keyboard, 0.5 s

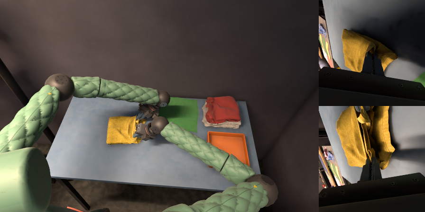R -139 1055 652, -64 74 18, 76 65 3, 4. L -133 1056 772, -66 75 -7, 75 66 -6, 4. Base. Camera 1097, -1 77 63, 100 1 0

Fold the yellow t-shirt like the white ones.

R> a1 f4 i1 j2 x4 L> d1 f4 s1 j2 x4
